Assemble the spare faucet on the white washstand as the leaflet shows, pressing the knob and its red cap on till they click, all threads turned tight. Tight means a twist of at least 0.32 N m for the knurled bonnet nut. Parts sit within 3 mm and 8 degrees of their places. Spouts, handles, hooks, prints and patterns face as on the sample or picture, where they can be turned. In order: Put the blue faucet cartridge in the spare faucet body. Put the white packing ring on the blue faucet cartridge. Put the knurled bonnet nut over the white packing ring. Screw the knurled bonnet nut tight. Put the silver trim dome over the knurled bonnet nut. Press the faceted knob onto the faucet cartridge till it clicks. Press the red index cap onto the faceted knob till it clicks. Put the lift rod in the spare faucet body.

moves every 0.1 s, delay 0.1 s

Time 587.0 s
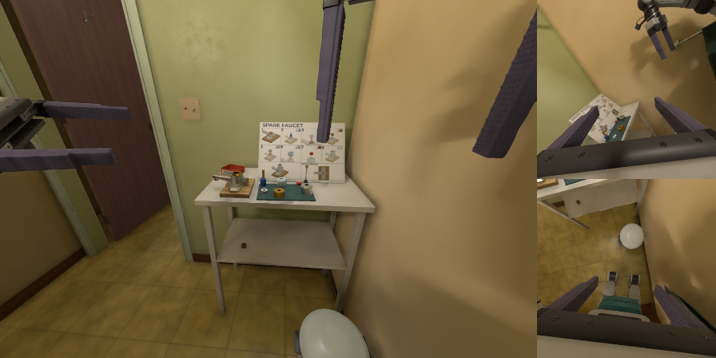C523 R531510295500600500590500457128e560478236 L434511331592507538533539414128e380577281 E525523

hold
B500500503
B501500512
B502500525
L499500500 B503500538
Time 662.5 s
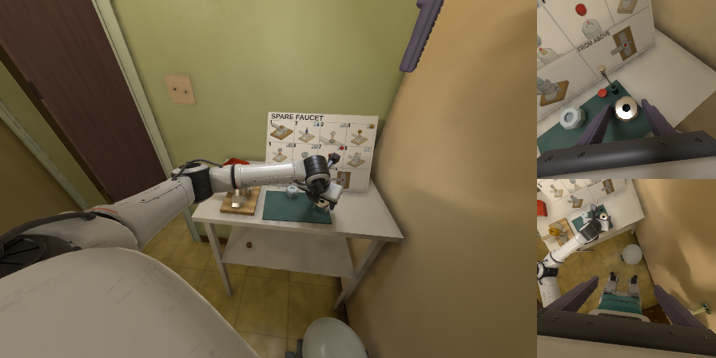C537 R545504288500600500579500439128e560473224 L549621373531585543581500441069e454565334 E538537

L500505500
hold
hold
L500500499500500500473
hold
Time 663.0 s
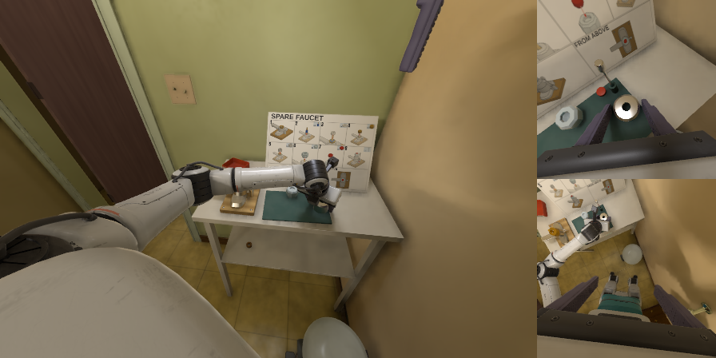C537 R545504288500600500579500439128e560473224 L549623373532585543581500441069e454567334 E538537

L500500500
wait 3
L500500500
hold
hold
L500493500
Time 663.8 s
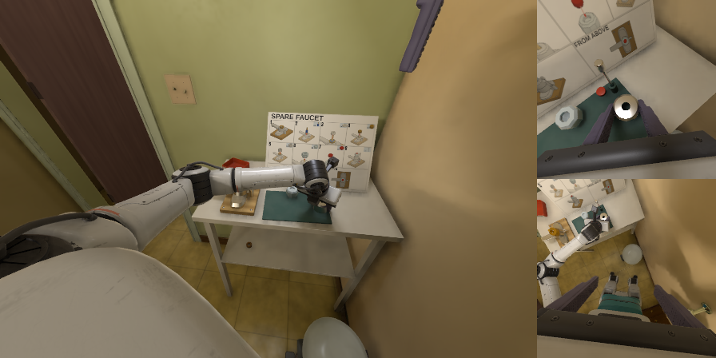C537 R545504288500600500579500439128e560473224 L549623373532585543581500441054e454567334 E538537

L498485501500499500500
L487476503500497500500
L474472505500494500500
L462473508499492500500
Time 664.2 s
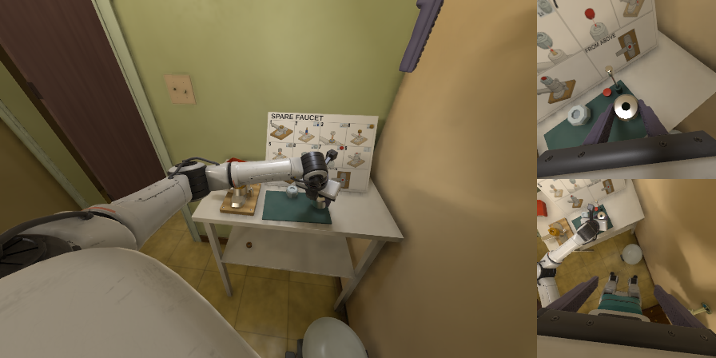C537 R545504288500600500579500439128e560473224 L546615374530584544582500443054e452564335 E538537

L453477510499491501500
L449479511500491501500
L449480510500491500500
L449481510500491500500e461483496
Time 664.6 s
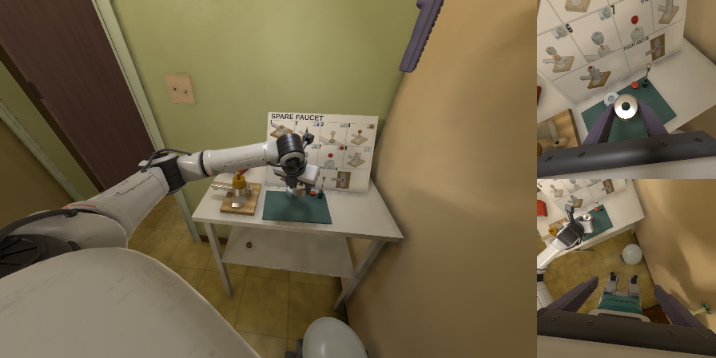C537 R545504288500600500579500439128e560473224 L525605378524584548589500455054e437559335 E538537

L449481510500492501500e463482494
L449480511500492501500
L449480510499491500500
L449480510500491500500
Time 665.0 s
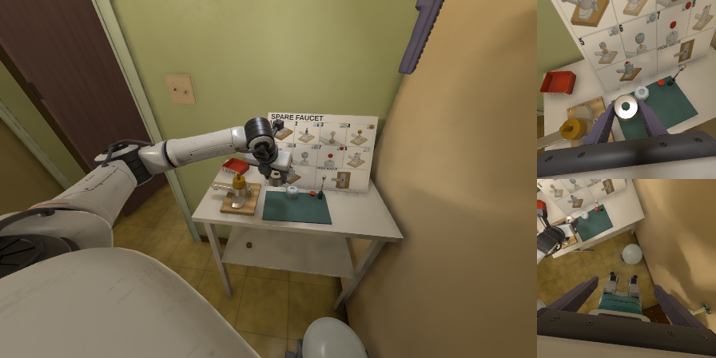C537 R545504288500600500579500439128e560473224 L503597382518584550594500466054e420553333 E538537

L449480510500492501500
L450481510500492501500
L453483510500493500500
L461490508500494500500
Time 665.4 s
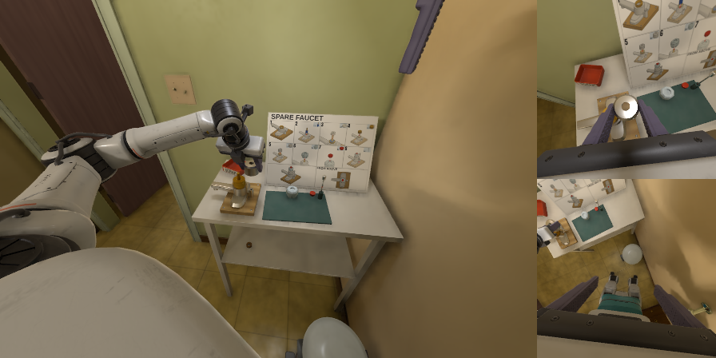C537 R545504288500600500579500439128e560473224 L481588387512584552598500478054e406547326 E538537

L471498505500496500500
L484505503
L494509502
L499510501
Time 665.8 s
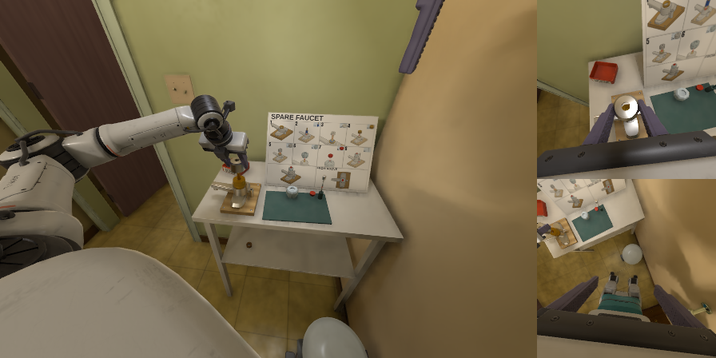C537 R545504288500600500579500439128e561473224 L470588388509584553598500482054e398543320 E538537

L500508500
hold
L500501500
hold
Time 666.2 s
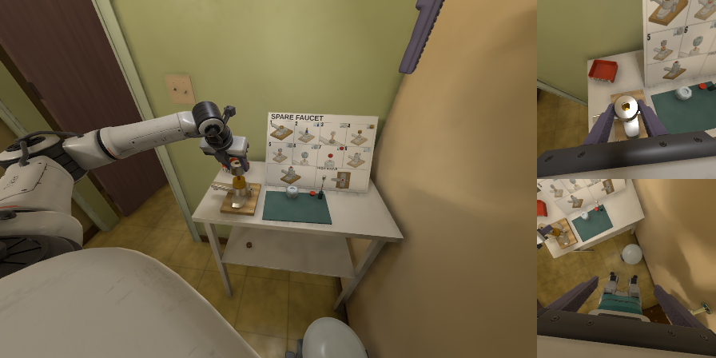C537 R545504288500600500579500439128e560473224 L470590389509584553598500483054e397543320 E538537

hold
L500503500
L500506500
L500509500
L500511499
L500512500
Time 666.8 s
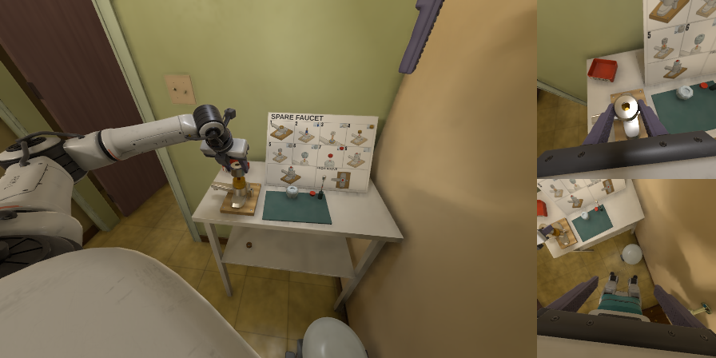C537 R545504288500600500579500439128e560473224 L470593389509584553598500483054e397543320 E538537

L500514500
L500515500
L500515500
L500515500
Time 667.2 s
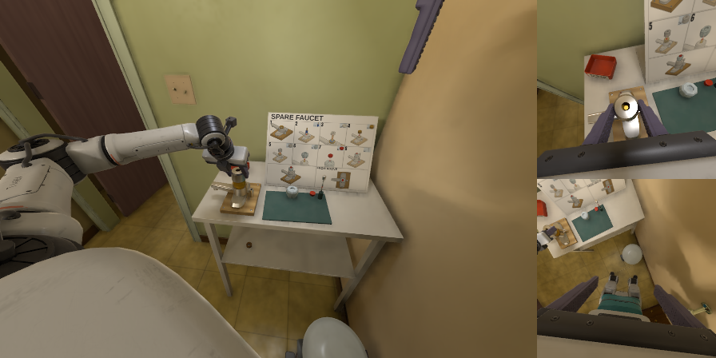C537 R545504288500600500579500439128e560473224 L470599388509584553598500483054e397544319 E538537

L500515500
L500513500
L500510500
L500506500
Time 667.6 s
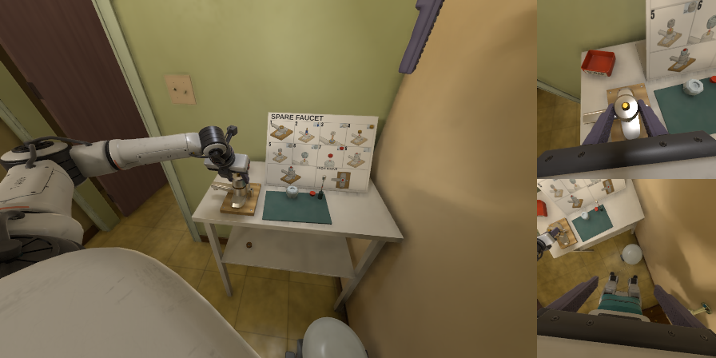C537 R545504288500600500579500439128e560473224 L470605389509584553598500483054e397545319 E538537

hold
hold
hold
L500500500
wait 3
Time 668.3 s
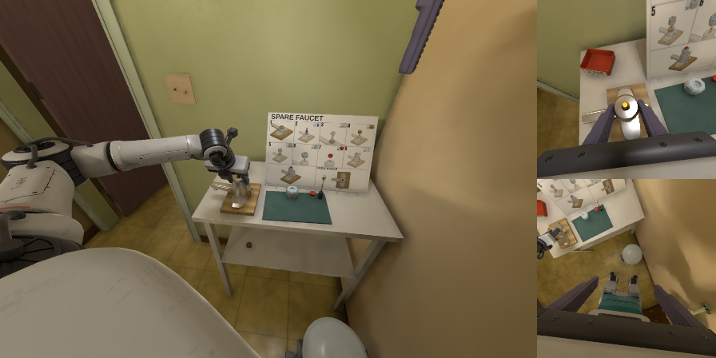C537 R545504288500600500579500439128e560473224 L470606389509584553598500483054e397545319 E538537

L500500501500500500516
hold
hold
hold
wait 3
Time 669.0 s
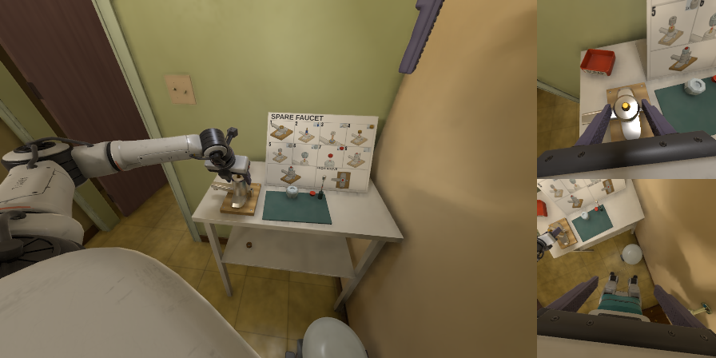C537 R545504288500600500579500439128e560473224 L470606389509584553598500483070e397545319 E538537

hold
L500495499
L500488499
L502475499500502500500
L506464500500504500491
L516465501500506500500
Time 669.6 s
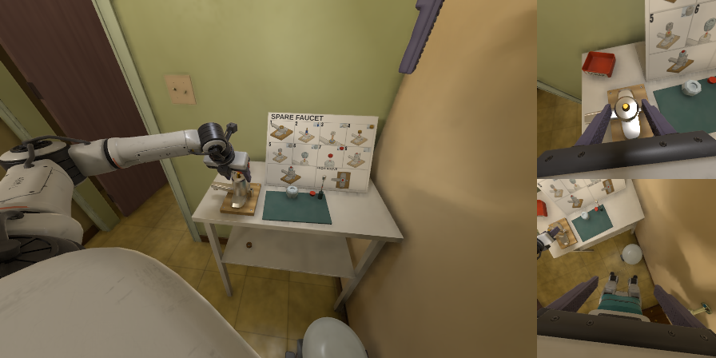C537 R545504288500600500579500439128e560473224 L471600389510584553598500481070e397544319 E538537

L528475502499507500500
L541491502499508501500
L549503503500508501500
L552511503500509500500
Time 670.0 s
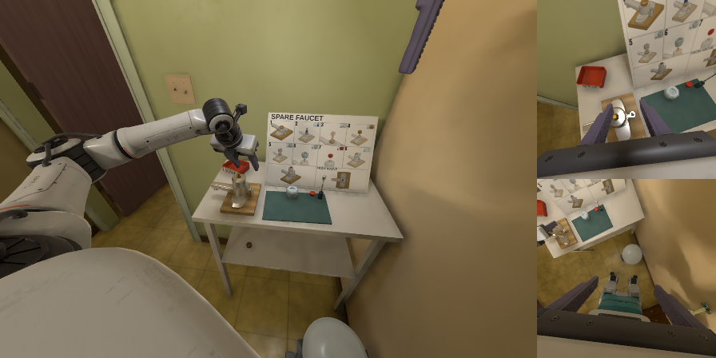C537 R545504288500600500579500439128e560473224 L482590389515585551596500471061e405547325 E538537

L551513503500509499500
L551514502501510499500
L551514502501510500500
L548518502500510500500e534508509
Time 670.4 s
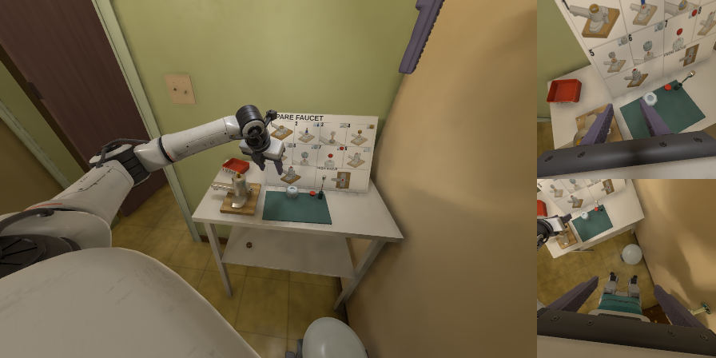C537 R545504288500600500579500439128e560473224 L504595390522585548591500458061e421553333 E538537

L542522502500508500500
L528525501500505499500
L515525501
L505519501
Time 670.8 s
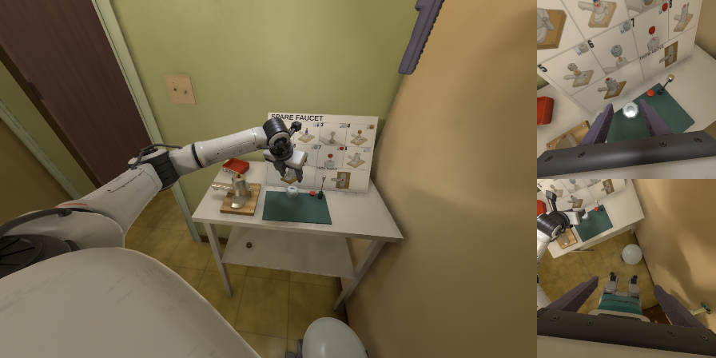C537 R545504288500600500579500439128e560473224 L522604391527585545585500448061e434558335 E538537

L501512500
L499509500
L499507500
L500504500
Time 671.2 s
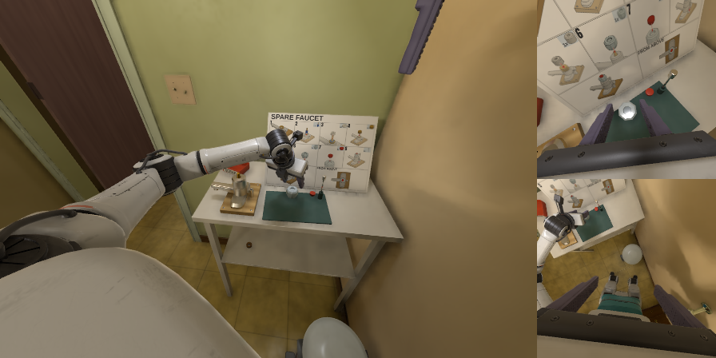C537 R545504288500600500579500439128e560473224 L524611391528585545585500448061e435560335 E538537

hold
hold
hold
L499507500
L499515500
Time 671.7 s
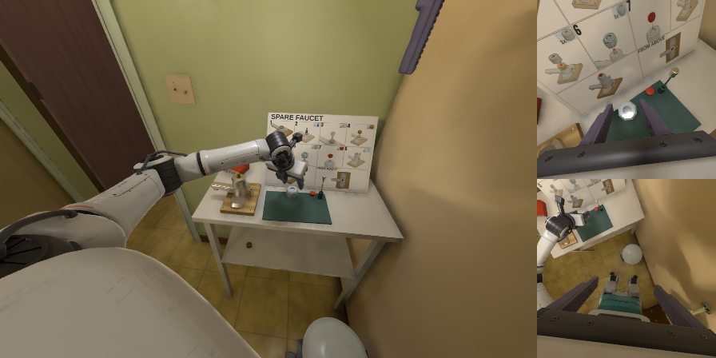C537 R545504288500600500579500439128e560473224 L524612391528585545585500448061e435561335 E538537

L500523500
L501525500
L500520500
L500512500
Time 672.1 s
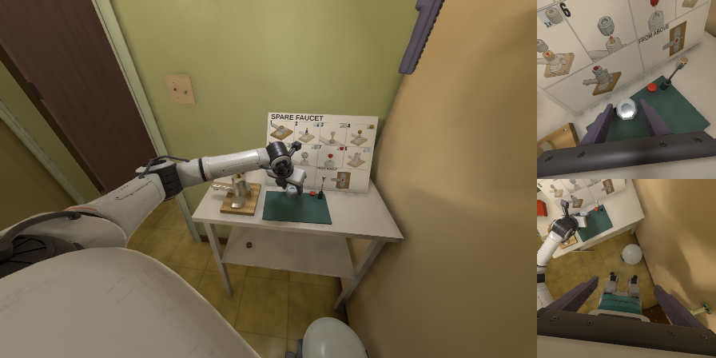C537 R545504288500600500579500439128e560473224 L524620391528585545585500448061e435564334 E538537

L500506499
hold
hold
L500499500501500500473
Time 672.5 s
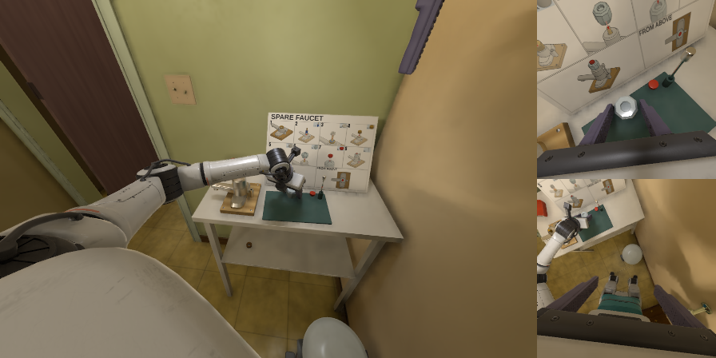C537 R545504288500600500579500439128e560473224 L523624391528585545585500448061e435565333 E538537

hold
hold
hold
hold
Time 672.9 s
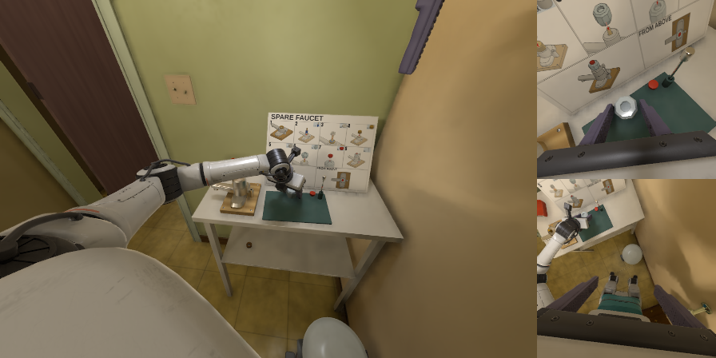C537 R545504288500600500579500439128e560473224 L524624391528585545585500448052e435565333 E538537

hold
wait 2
L500494500
L499486500
L497474501500497500500
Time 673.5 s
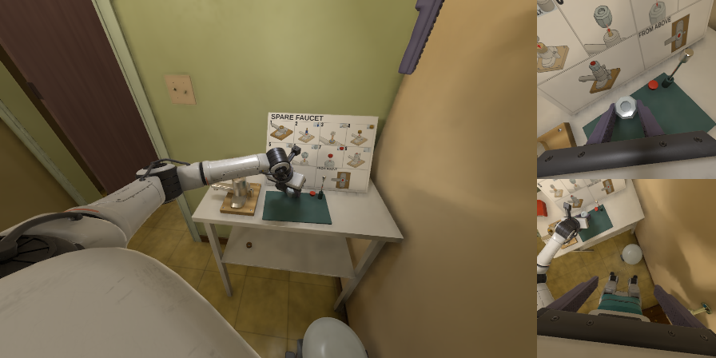C537 R545504288500600500579500439128e560473224 L523622391528585546585500448046e435565333 E538537

L492465500499494500500
L483460499499492500500
L472461499500491501500
L462467499500491500500
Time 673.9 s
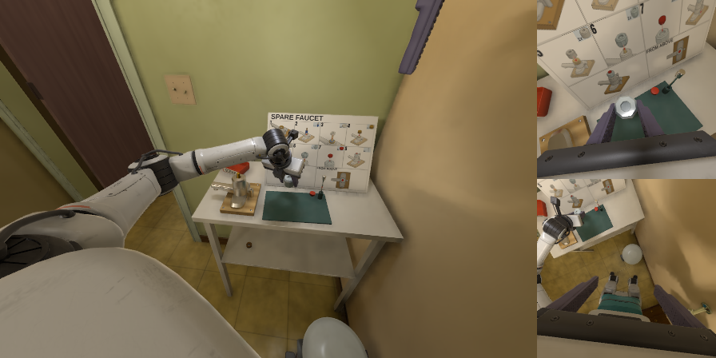C537 R545504288500600500579500439128e560473224 L518607391523585548590500456046e432560334 E538537

L456475498500492500500
L453480498500492500500
L452481497500491501500
L452481497499490501500
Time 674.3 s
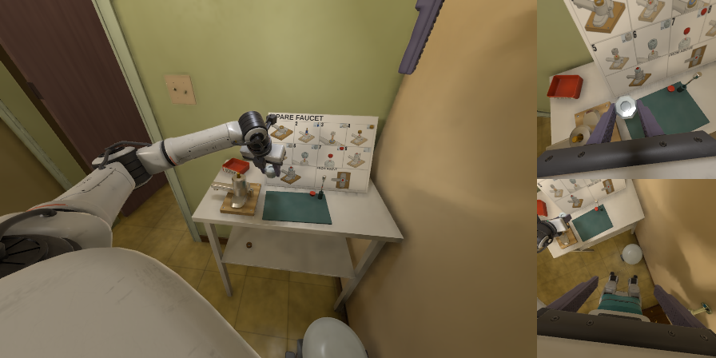C537 R545504288500600500579500439128e561473224 L499596390517584551595500468046e419554332 E538537

L453481498500489500500
L455482498500489500500
L458485498500491500500
L467494499500494501500
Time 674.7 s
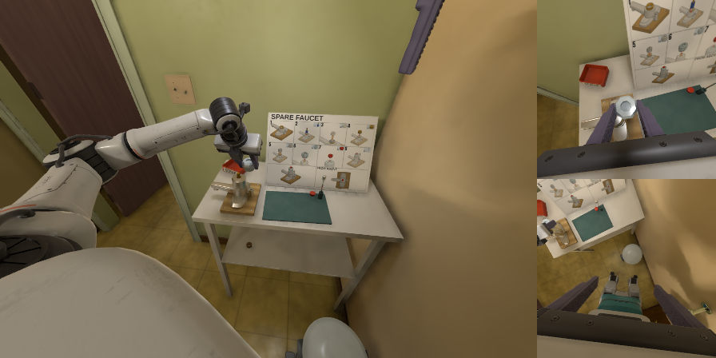C537 R545504288500600500579500439128e561473224 L479588389509584553599500483046e406548326 E538537

L478502499499496501500
L489507499
L496509500
L500509500
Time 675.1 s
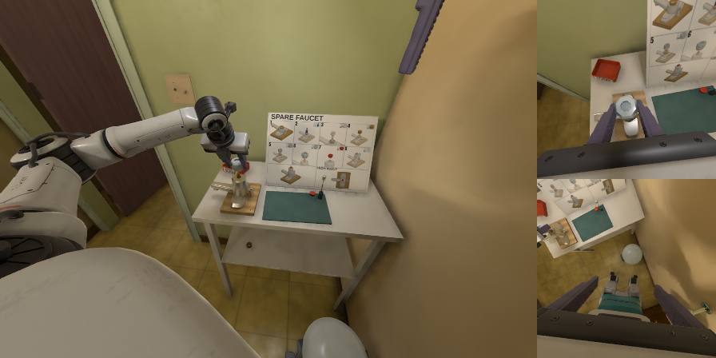C537 R545504288500600500579500439128e561473224 L470589388506585552599500488046e399545321 E538537

L500507500
hold
L500501500
hold
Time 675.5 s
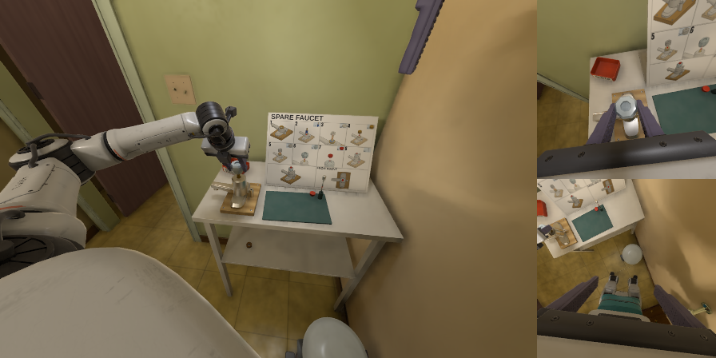C537 R545504288500600500579500439128e560473224 L470591388506585552599501488046e399545321 E538537

hold
L500502500
L500505500
L500507500
L500508500
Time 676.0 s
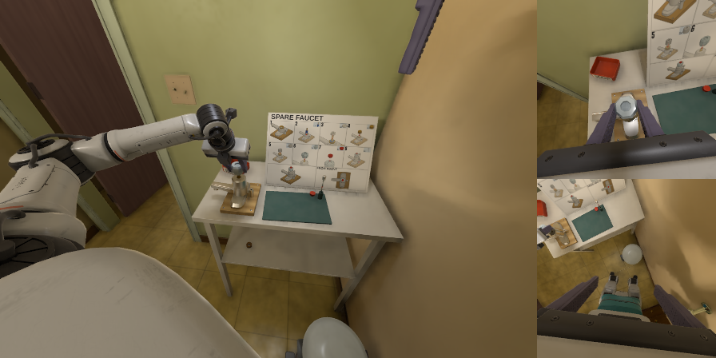C537 R545504288500600500579500439128e560473224 L470592388506585553599501488046e399545321 E538537

L500509500
L500510500
L500510500
L500510500
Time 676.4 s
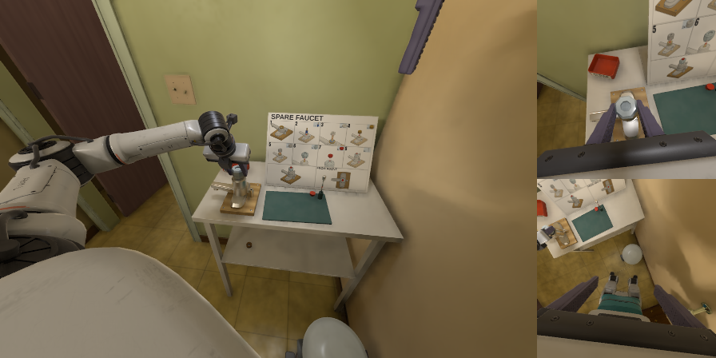C537 R545504288500600500579500439128e560473224 L470596389506585553599501488046e399546321 E538537

L500512500500500500500
L500517500
L500520500
L500523500
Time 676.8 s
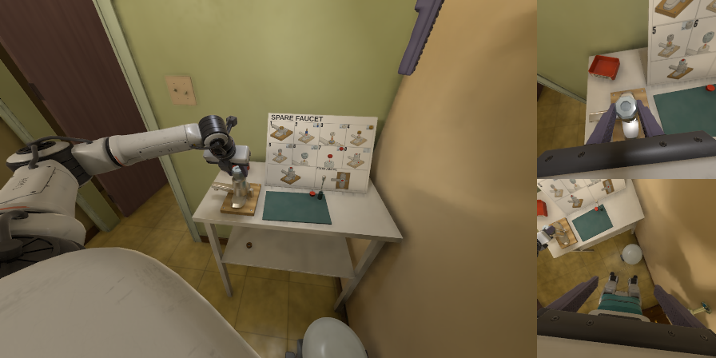C536 R545504288500600500579500439128e561473225 L470597390506583555599500488046e398546321 E538537

hold
hold
L500525500
L500527500
L500528501
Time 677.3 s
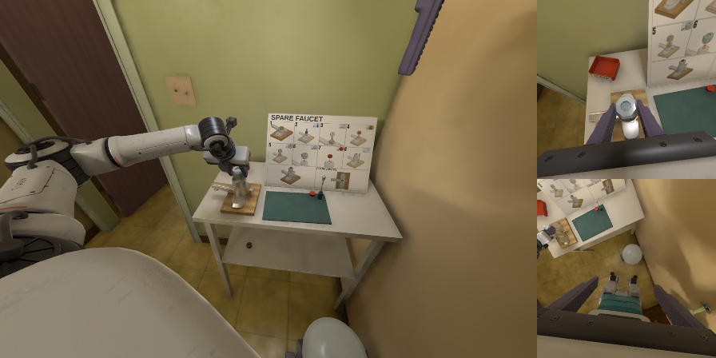C536 R545504288500600501579500439128e561473225 L470597390507583556599500488046e398546321 E538537

L500530501
L500532501
L500534501
hold
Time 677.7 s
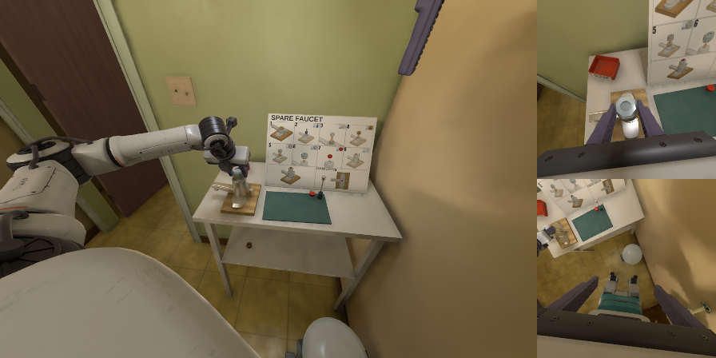C536 R545504288500600501579500439128e561473226 L470597390507583555599500488046e398546322 E538537

hold
L500530501
L500524501
L500516501
L500508501
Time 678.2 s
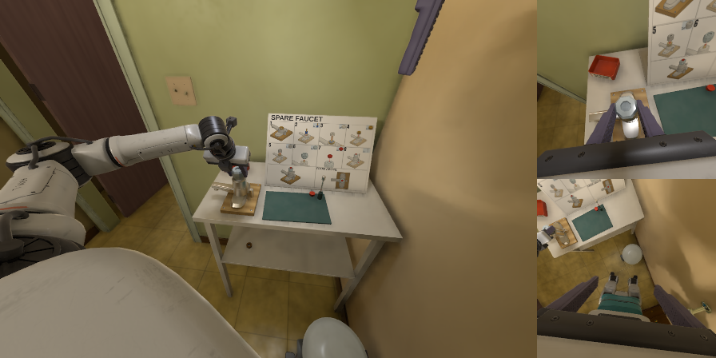C536 R545504288500600501579500439128e561473225 L470597390506583555599500488046e398546321 E538537

L500503501
L500499500
hold
hold
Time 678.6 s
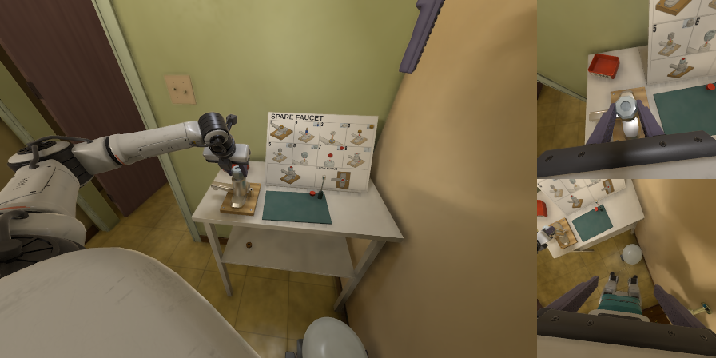C537 R545504288500600500579500439128e560473224 L470597388506585553599501488046e398546320 E538537

hold
L500499500500500500515
hold
hold
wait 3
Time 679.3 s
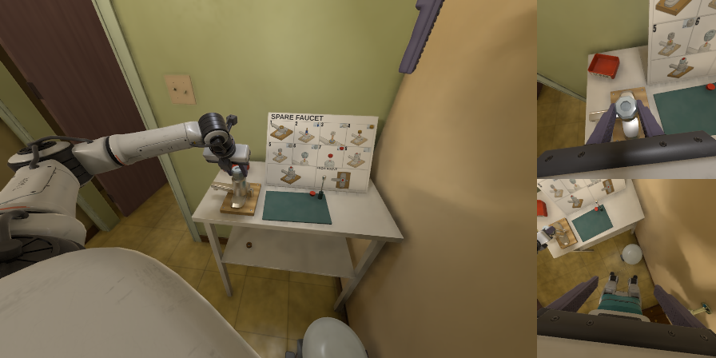C537 R545504288500600500579500439128e560473224 L470597388506585553599500488052e398546320 E538537

hold
L500501500
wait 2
L500494500
L501485500500501500500
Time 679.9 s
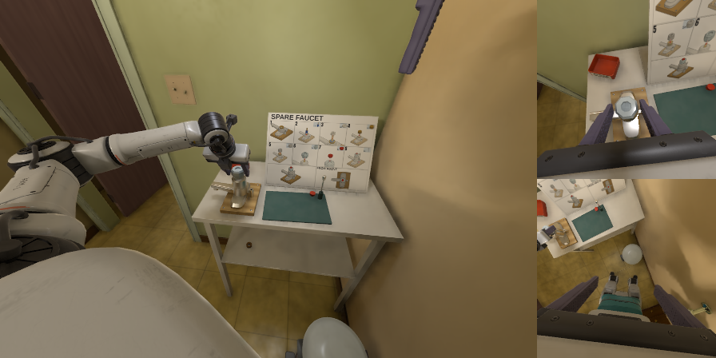C537 R545504288500600500579500439128e560473224 L470596388506585553599501488061e398546320 E538537

L503476500500506500500
L505471500500511500474
L513471501500515500500
L522477501500517499500e505497505
